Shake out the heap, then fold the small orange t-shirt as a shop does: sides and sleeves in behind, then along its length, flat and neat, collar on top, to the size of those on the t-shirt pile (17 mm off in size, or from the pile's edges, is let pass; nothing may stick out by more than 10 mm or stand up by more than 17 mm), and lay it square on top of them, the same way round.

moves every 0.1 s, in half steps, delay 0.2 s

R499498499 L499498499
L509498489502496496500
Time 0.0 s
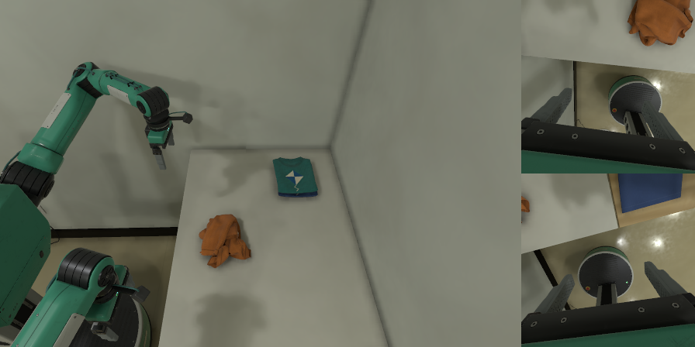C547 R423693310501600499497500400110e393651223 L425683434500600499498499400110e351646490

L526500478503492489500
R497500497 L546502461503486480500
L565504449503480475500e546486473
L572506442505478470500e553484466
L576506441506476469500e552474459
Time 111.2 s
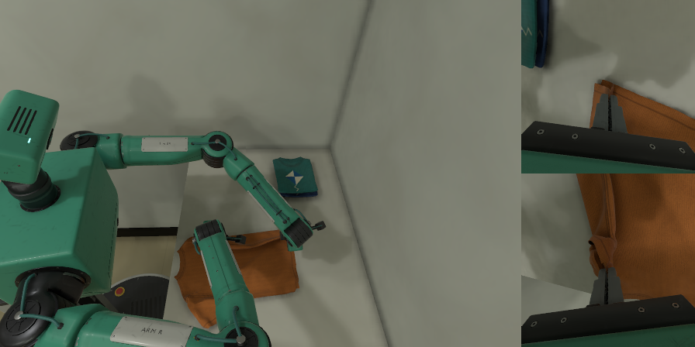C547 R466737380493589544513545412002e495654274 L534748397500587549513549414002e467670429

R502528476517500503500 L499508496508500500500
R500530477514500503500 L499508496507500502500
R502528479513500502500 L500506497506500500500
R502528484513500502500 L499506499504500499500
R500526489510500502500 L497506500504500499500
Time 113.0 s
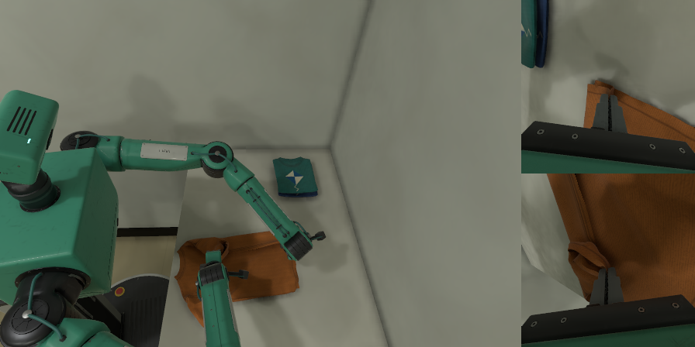C547 R468750371490578562512563423002e489671254 L534753395499583556512556418002e468673422

hold
R499500501500500500514 L499498501500500500514
hold
R497498503 L496498501
hold
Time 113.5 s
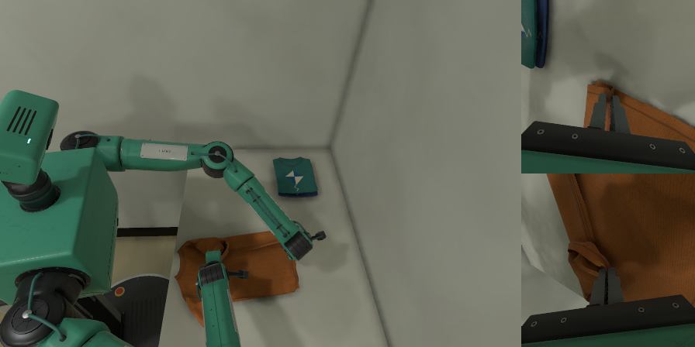C547 R468751371490578562512563423002e489671254 L534753395499583556512556418016e468673421

hold
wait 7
R499496499 L499494496
R497492497 L499490490
R496488493 L497486486
R497484489 L496482484
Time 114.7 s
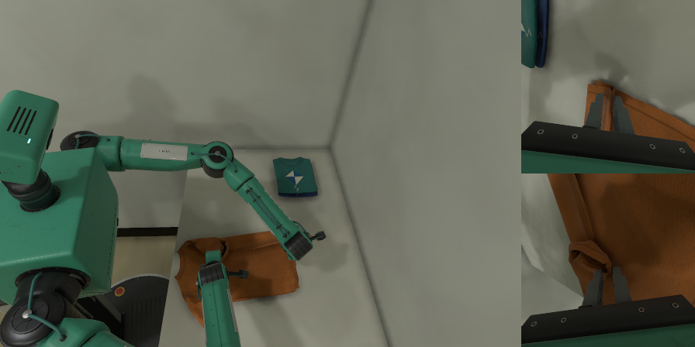C547 R468750371490578562512563423016e489670254 L534752395499583556512556418016e468673421

R499482487e496478490 L496478484
R499480487e496474487 L496478487
R500478486e495474486 L497478491
R500476483499500499500 L497476494
R502474479493500498500 L497474497494500500500
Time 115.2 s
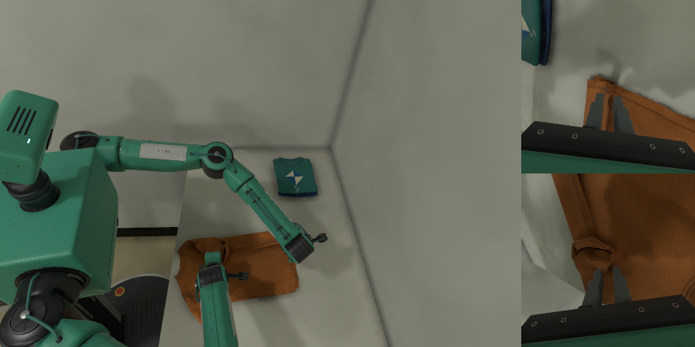C547 R468746368490578562512563423016e487665250 L534747390499583556512556418016e468670419

R503472475487500498500 L494472500486498500500
R506468472483500497500 L493470501480498502500
R511464468480500497500 L491468503479498504500e496480537
R515462464480500497500e489444494 L491466505479498501500e496478540
R519462462480500497500 L489466505479498501500
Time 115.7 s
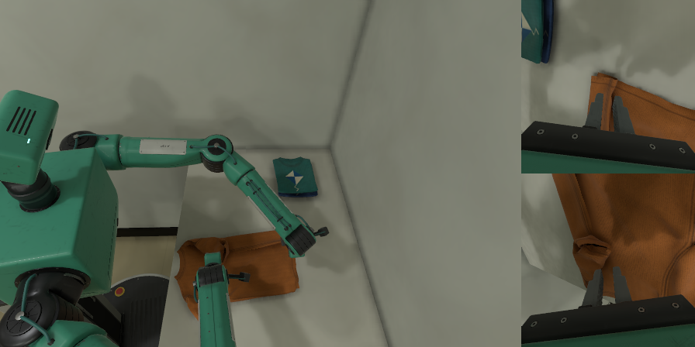C547 R470738361492584554513555417016e485654246 L533740390498588547513547413016e468665426

R523466464480500497500 L487466507477498502500
R528470465479500498500 L483466508477498502500
R539470465477500497500 L473464512479498501500
R553472466477500497500 L460464516479498498500
R569476465477500497500e496476504 L444462523477500497500
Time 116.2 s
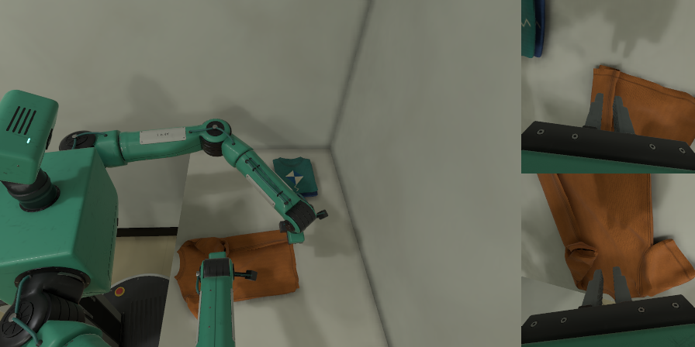C547 R477729350494593537514538408016e481642244 L530731391496596528514528405016e465660441

R581476464479500495500e497476508 L429460527479500498500
R588478468479500495500e502480517 L419464525479500498500e455486595
R590482472479500495500e511486526 L415472521479500498500e451494588
R587490481480500497500e516490534 L418482512482500498500e455502574
R579496490483500497500e520494541 L422492505486500500500e462506556
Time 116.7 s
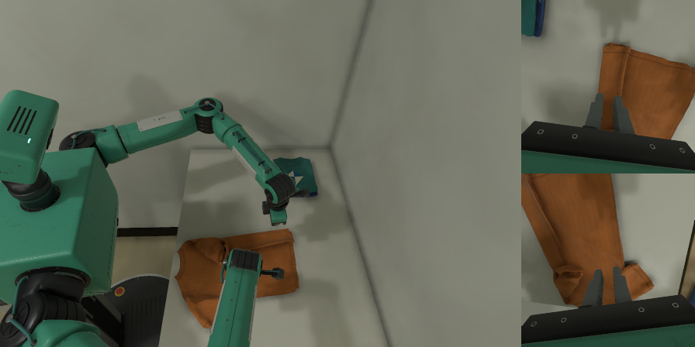C547 R499723340498598518514518403016e481636246 L513721397500600509515509401016e453657467

R572500497487500498500e520500541 L422498497e472506540
R568500504492500497500 L421500490e483502522
R566502511493500498500 L421500481e487500518
R565502516493500498500 L420498477e493500510
R558504520494500497500 L426500474e497500506
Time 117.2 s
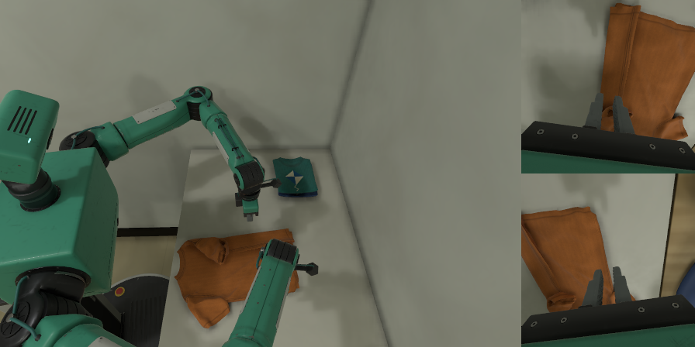C547 R520722339499600506515506401016e486636256 L492719397501600501515500401016e446657478

R549508519494500497500 L433502473e501498499
R541506519494500497500 L444500473
R527506516 L457498478
R514502509 L476498487499500501500
hold
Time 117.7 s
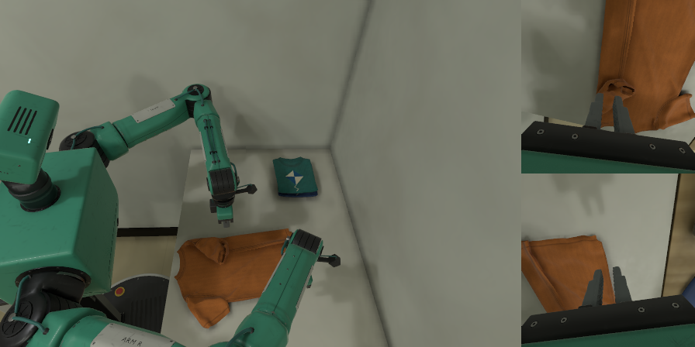C547 R534724344500600500515500401016e490638268 L475719390501600501515501401016e446656477

hold
R497498500
hold
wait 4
L500500497500508500514
L500500497500516500500
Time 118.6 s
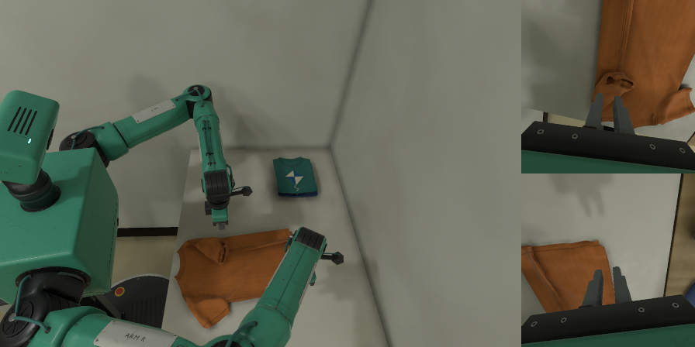C547 R535724345500600500515500401016e490639268 L473719389500600500515500401016e446656477

L502498496500524500500
L502500496500528500500
L500502494500532500500
L500502494500534500500
L500502494500534500500
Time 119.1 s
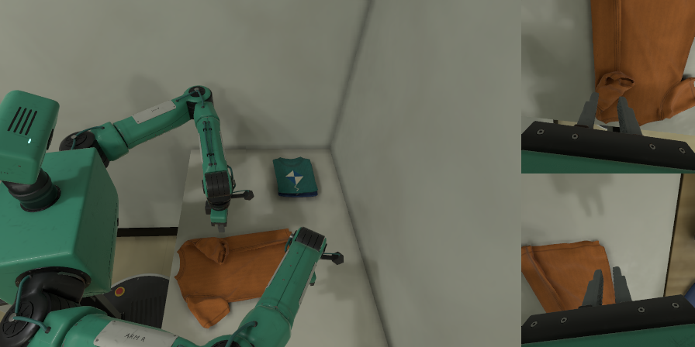C547 R535724345500600500515500401016e490639268 L474720388500600500495500400030e447657476

L502504496500534500500
L502506496500534500500
L500506494500534500500
L500508494500534500500e506502492
L502510496500532500500
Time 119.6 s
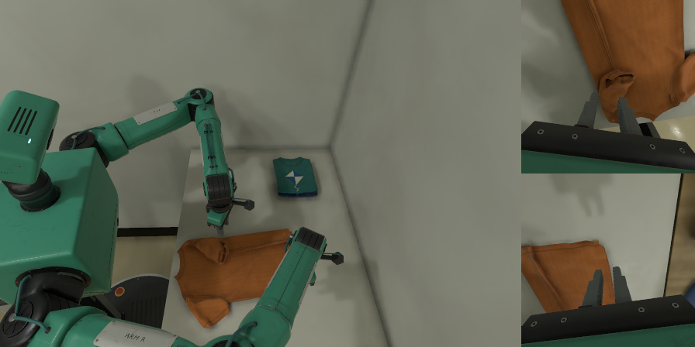C547 R535724345500600500515500401016e490639268 L475721386500600500463500407030e448659475

L500512497500532500500
L499512496500534500500
L499512496500534500500
L500514497500534500500
L500516497500534500500
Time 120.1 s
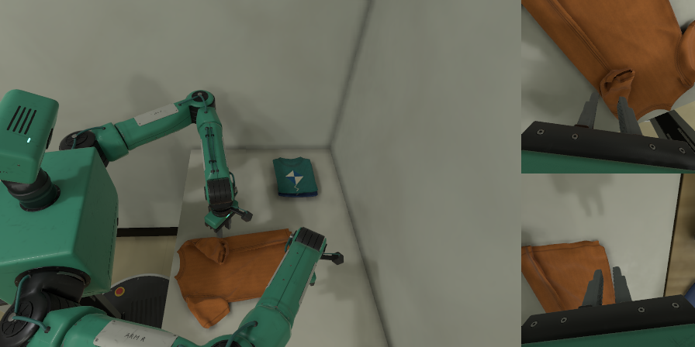C547 R535724345500600500515500401016e490638268 L475725385500600500436500423030e449660474

L499518496500534500500
L499520496500534500500
L500520497500534500500e504504493
L500522497500532500500e506508494
L499524496500532500500e504514493
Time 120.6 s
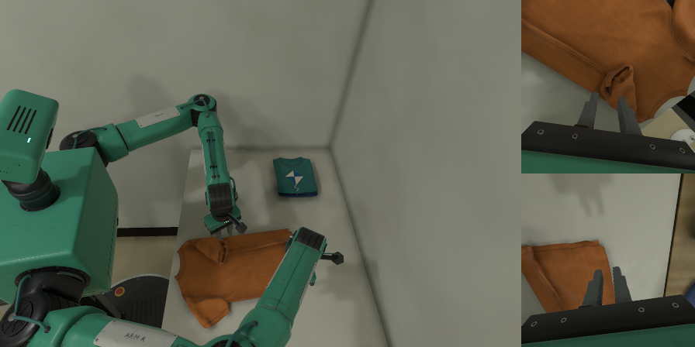C547 R535724345500600500515500401016e490638268 L476730384500600500415500448030e450663473

L497528497500528500500
L499530499500520500500
L499534499500510500500
L499536499
L499524499
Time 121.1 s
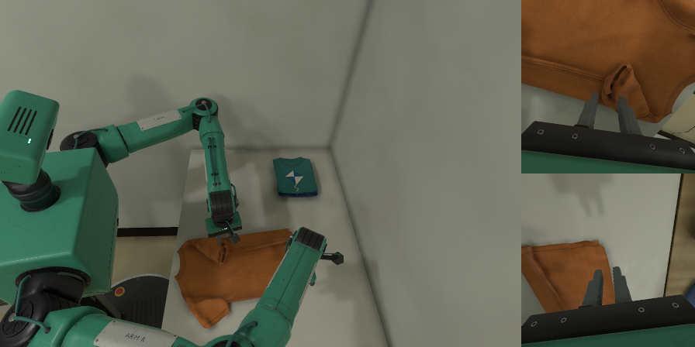C547 R535724345500600500515500401016e490639268 L476738383500600500405500470030e451667471

L497508500
hold
hold
L499508501
L499516501
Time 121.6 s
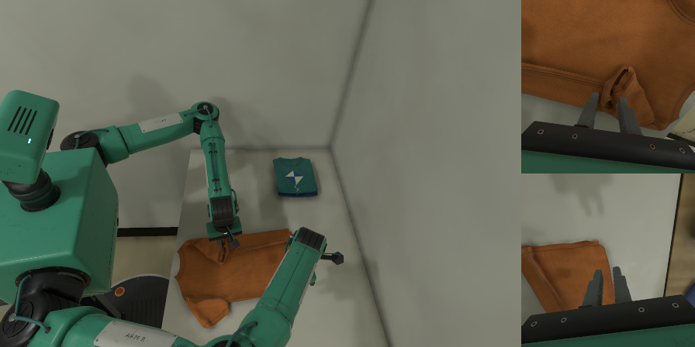C547 R535724345500600500515500401016e490638268 L476742383500600500404500470030e451669471

L499520501
L496520501
L496520501
L499518501500502497500
L499512501
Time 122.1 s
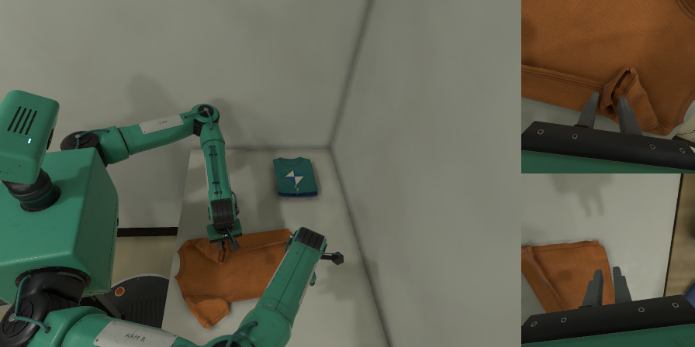C547 R535724345500600500515500401016e490639268 L476747383500600500405500470030e451673471

L497504500500500500500
hold
hold
hold
L499498501
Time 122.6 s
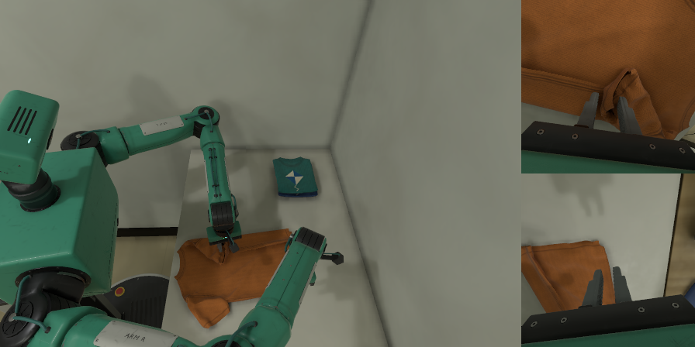C547 R535724345500600500515500401016e490639268 L476750383500600500404500471030e451674471

L499498501500500500470
hold
hold
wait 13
L500496497500502503500
L502494493500504506500
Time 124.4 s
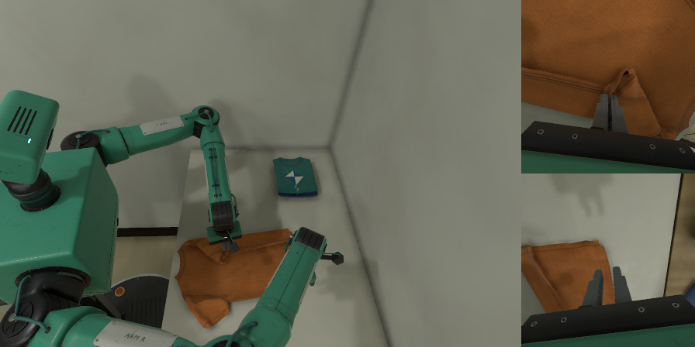C547 R535724345500600500515500401016e490639268 L476750384500600500404500471003e451674471

L504494490500506508500
L507494490501508510500
L509496489503510511500
L507496487501510513500
L507498487500510514500e515498475
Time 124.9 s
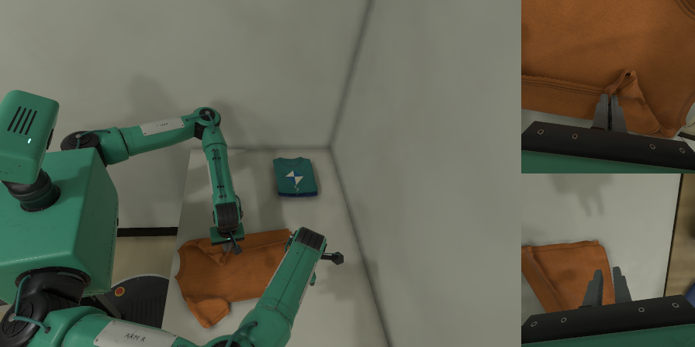C547 R535724345500600500515500401016e490639268 L477748381493600501403493476003e453673467

L509500486498512516500
L509502486498514516500
L509504486498514516500
L509504489497514517500
L509504492497514517500
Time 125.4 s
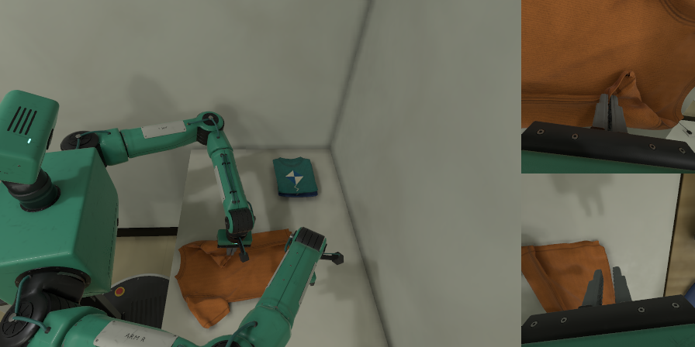C547 R535724344500600500515500401016e490638268 L480749378479598502403479488003e457675460

L509506492498514516500
L506508492497514514500
L503506494495512513500
L503506497497510511500
L503504497498508510500
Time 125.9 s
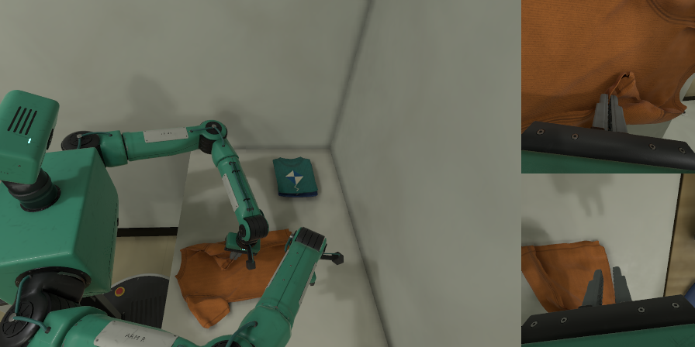C547 R535724344500600500515500401016e490638268 L483751375465594503406465501003e459679454

L501502499498506507500
L500502500498504504500
hold
hold
hold
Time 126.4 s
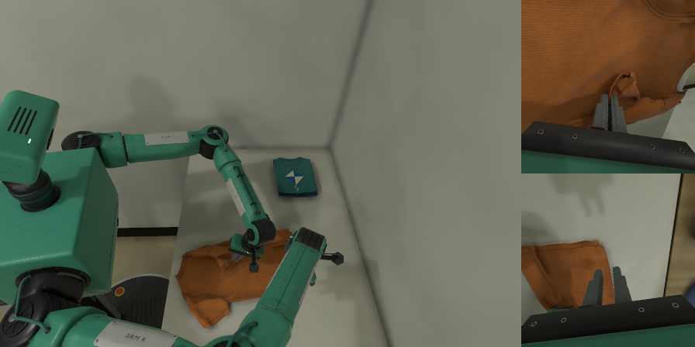C547 R535724344500600500515500401016e490638268 L484752374458591503409458507003e460681451

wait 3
L499498501500500500519
hold
hold
L497498500
hold
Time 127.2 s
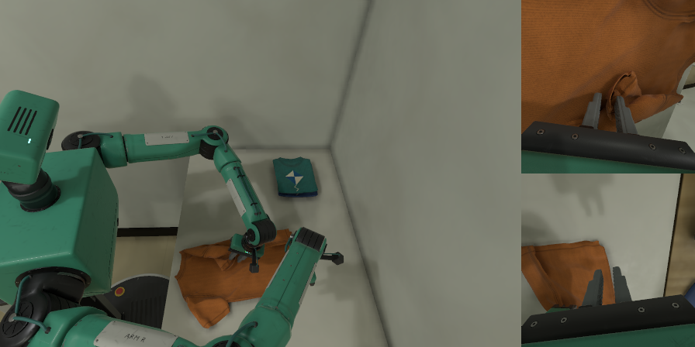C547 R535724344500600500515500401016e490638268 L484752374458591503409458507022e460680451

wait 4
L506484500
L514468500
L516458499499500499500
L511458500499498496500
L507460502500494489500e501472507
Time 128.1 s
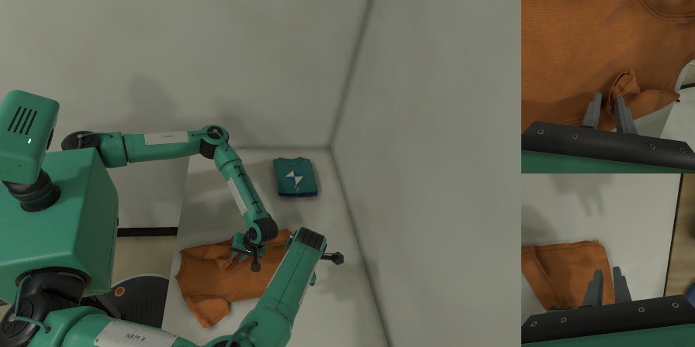C547 R535724344500600500515500401016e490638268 L486748374459591503409458507022e461678451

L503464500502490482500e497466517
L499468501500490480500
L496472504499490479500
L493472504499488479500
L489474505500488480500
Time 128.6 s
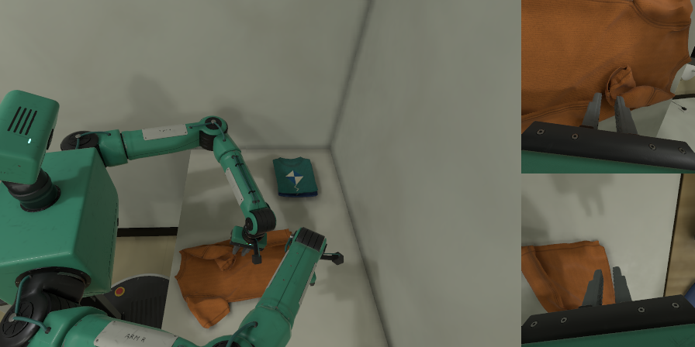C547 R535724344500600500515500401016e490638268 L488739374471596501404471501022e459670456

L483478505502490479500
L477482505502490479500
L473486506500490480500
L472490508499492484500
L473494506499494487500
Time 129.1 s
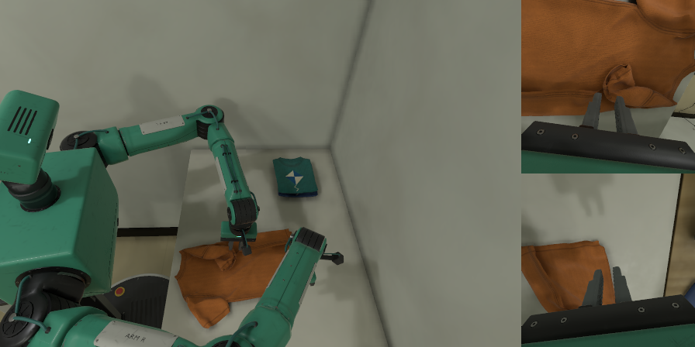C547 R535724344500600500515500401016e490638268 L484733376491600500401491490022e456664463

L477496505499494490500e493492513
Re501500504 L486498503500496494500e497492506
L493498501
hold
hold
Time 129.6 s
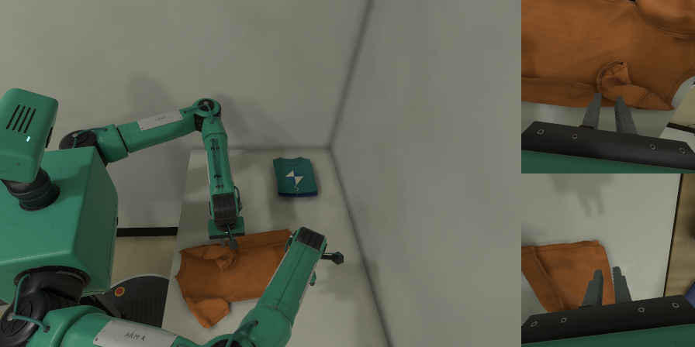C547 R535724344500600500515500401016e490638268 L479732377501600499401500485022e454662466

L497500500500508500500
L499500499500516500500
L499500499501524501500
L497502497501528501500
L497504497500532500500
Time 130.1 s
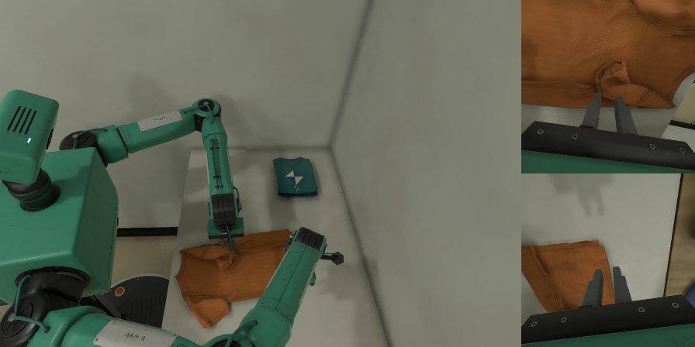C547 R535724345500600500515500401016e490638268 L479732377500600499400500493022e455662466

L499504496500532500500
L499504496500532500500
L497506497500534500500
L497510497500534500500
L499510496500532500500e504504493
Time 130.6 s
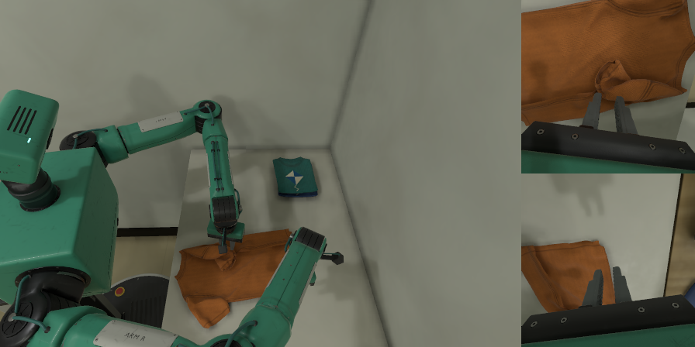C547 R535724344500600500515500401016e490638268 L479733375500600500403500523022e455664464

L497512494500532500500e504500493
L497512494500532500500
L499514496500534500500
L497516497500534500500
L497516497500532500500
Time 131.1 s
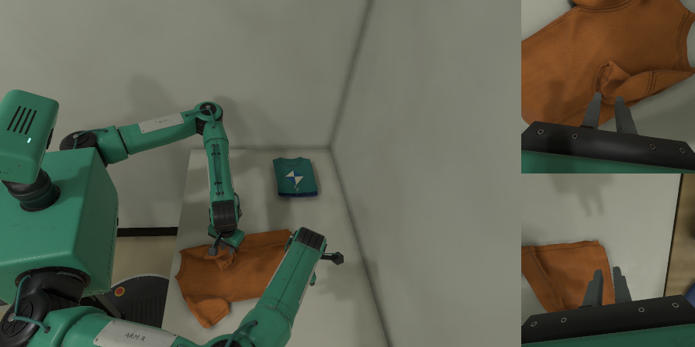C547 R535724344500600500515500401016e490638268 L479737374500600500415500552022e456665463

L497516494500532500500
L497518494500530500500
L499520496500528500500
L497520497500522500500
L496520498500516500500
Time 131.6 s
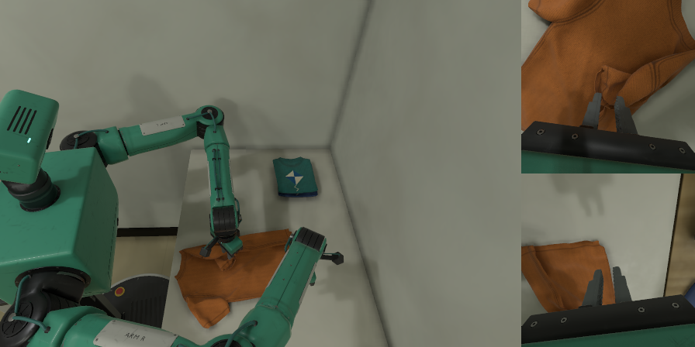C547 R535724344500600500515500401016e490638268 L478742373500600500434500575022e457667461

L497512500500508500500
hold
hold
hold
L497506500
L497516497
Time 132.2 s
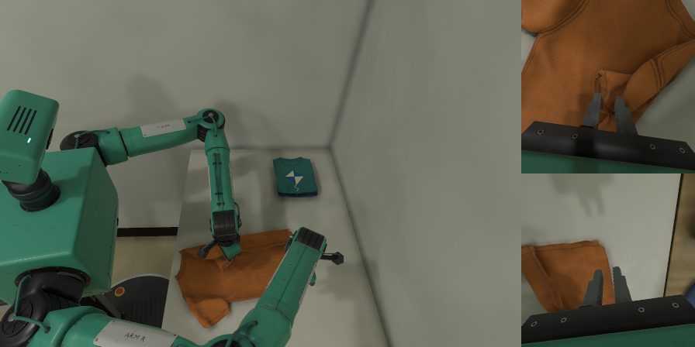C547 R535724344500600500515500401016e490638268 L478746372500600500442500582022e457669460

L497522497
L497522500
L496520498
L496518498499500499500
L497510500
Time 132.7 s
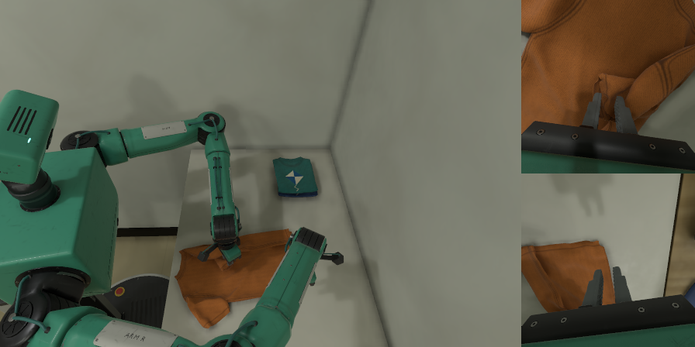C547 R535724344500600500515500401016e490638268 L478751372500600500442499581022e457673459

L499502501
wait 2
L497498500500500500490
L497498500500500500490
L497498500500500500490
L499500501500500500494
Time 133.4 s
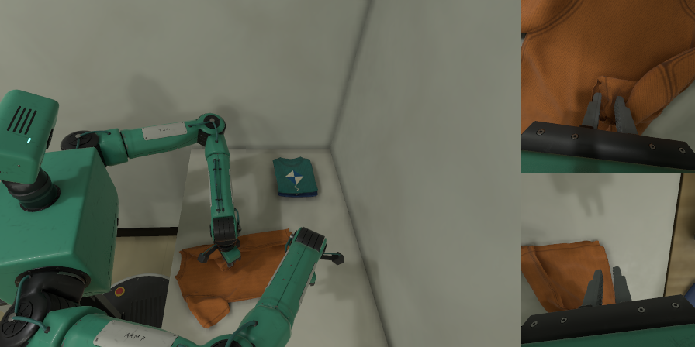C547 R535724344500600500515500401016e490638268 L478753372500600500442500581013e457674459

L499500501500500500494
hold
hold
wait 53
L496488501e501490499
L493480501e501480501
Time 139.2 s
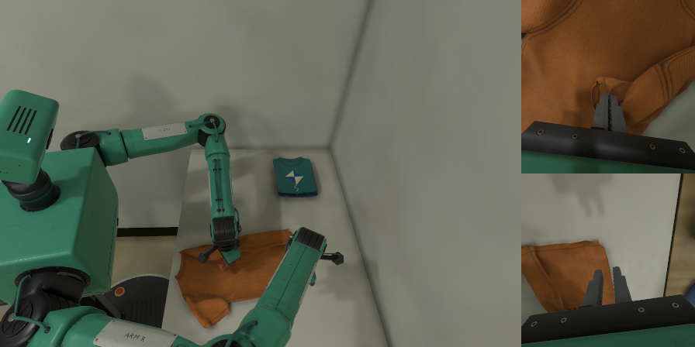C547 R535724344500600500515500401016e490638268 L478753372500600500442500581002e457674459

L490472504e498480507
L487466507e496486510
L483462508500502500500
L480462511500504500500
L476462518500506500500
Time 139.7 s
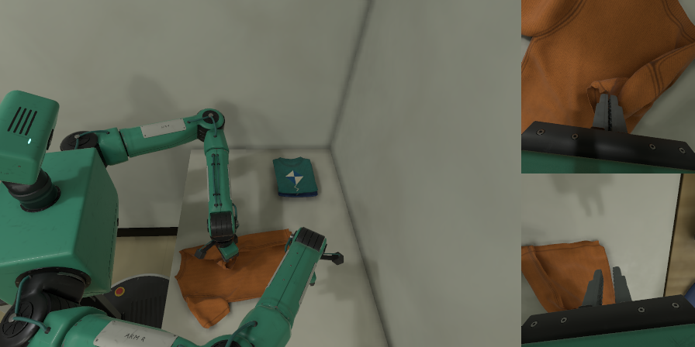C547 R535724344500600500515500401016e490638268 L475745373500600500443500582002e457668462

L474460522500508500500
L473462526500510500500
L470464529500510500500
L471466533501510501500
L471466536501510501500
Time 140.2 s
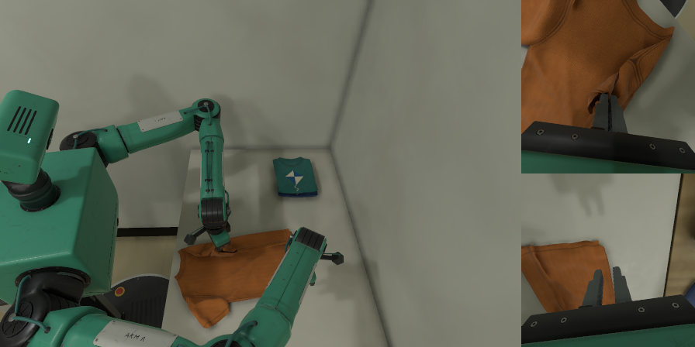C547 R535724344500600500515500401016e490638268 L469735379501600500449501586002e452662469

L472472540500510500500
L474478542500510500500
L476484545497510500500e461488546
L479490545494510500500
L481492546494510500500
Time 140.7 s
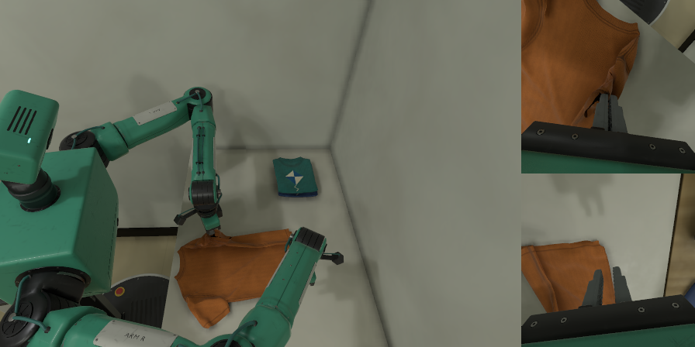C547 R535724345500600500515500401016e490638268 L462729390501600499458501591002e444658480

L483494546494510500500
L485500548492510500500
L485506548489510497500
L488512548489510497500
L489516546487510498500
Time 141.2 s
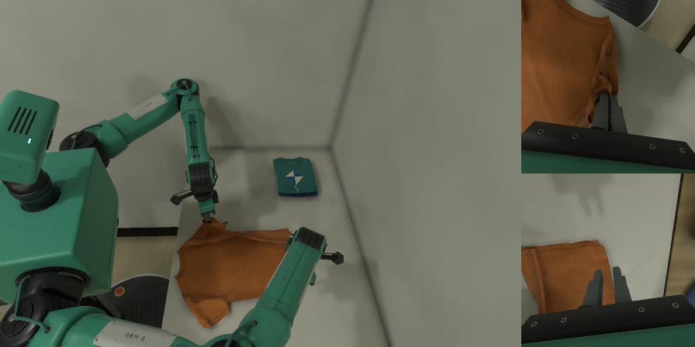C547 R535724345500600500515500401016e490638268 L458728403502600491466509594002e428660495

L491518539487510498500
L492520535489508497500
L494522531490508496500e450510526
L495520524490508496500
L497516517492506497500
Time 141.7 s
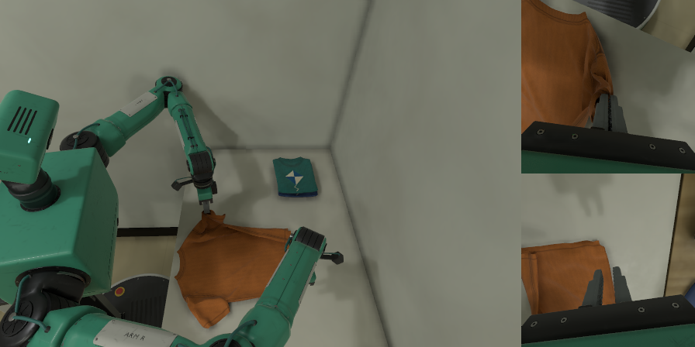C547 R535724345500600500515500401016e490638268 L456734414503598480475520595002e410665506

L497514511494504500500
L497508506497502500500
hold
hold
hold
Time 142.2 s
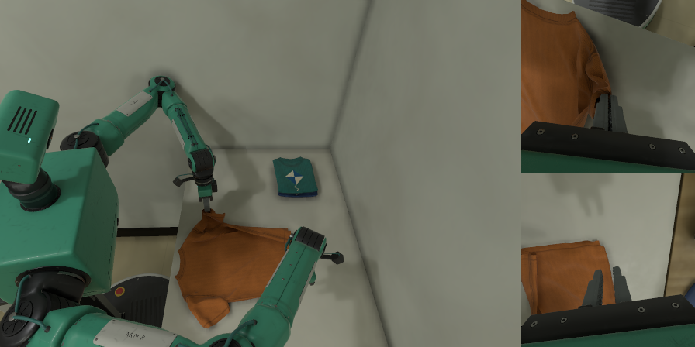C547 R535724345500600500515500401016e490638268 L456737418504597476479525595002e405666508

hold
hold
L500496497
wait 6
L499492490506500500500
L499484482511498500500
L502478473516496502500
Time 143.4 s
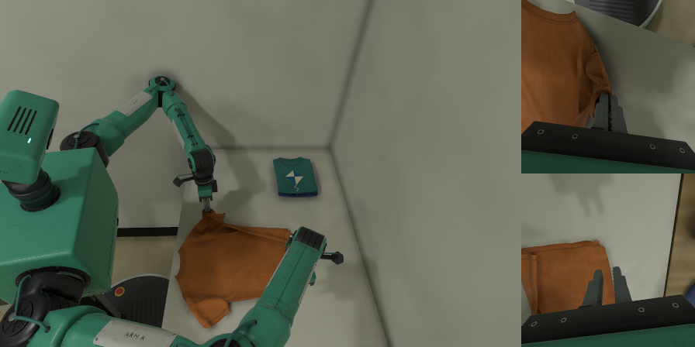C547 R535724345500600500515500401016e490638268 L456737417504597476478524595002e406666507

L504476469517494503500
L505476465520494503500
L505478462521496505500
L507482458523498503500
L507484455523500503500
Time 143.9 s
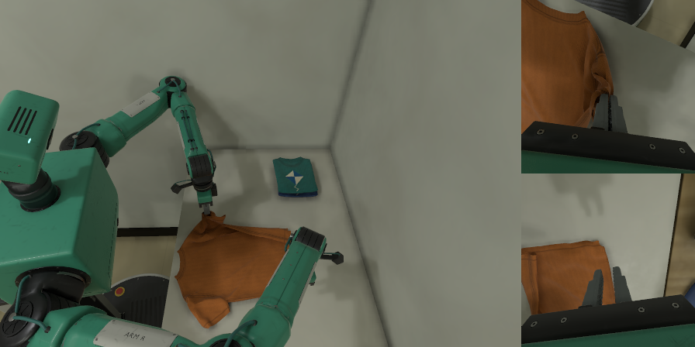C547 R535724345500600500515500401016e490638268 L457731409502600491474509596002e425661498

L507488455523500503500
L508492456523500503500
L507498455521500502500e570480419
L507504455521500502500
L508506456521500502500
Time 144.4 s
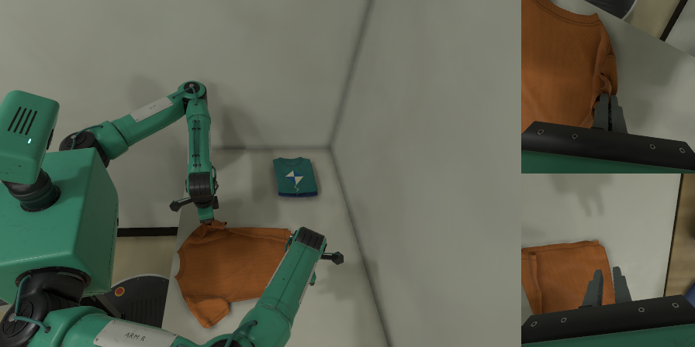C547 R535724345500600500515500401016e490638268 L460728397498599512474488596002e446655477

L508508456521500502500
L508514456518500502500
L507518458518500502500
L505522462518500502500
L505524462518500502500
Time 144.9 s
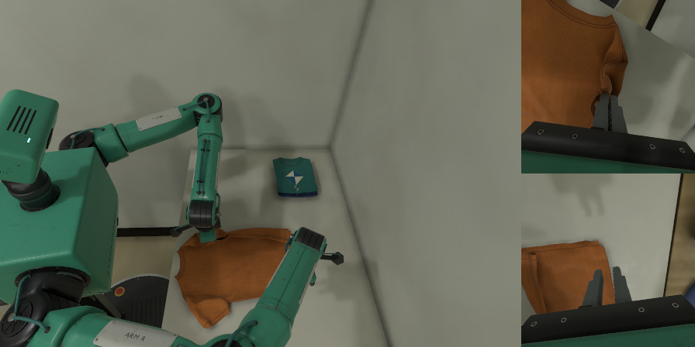C547 R535724344500600500515500401016e490638268 L462732384496595531474469592002e460655455

L505528465517498500500
L505528468516496499500
L503530472514494497500
L502532476513494499500e513516444
L503532480513496499500e510518446
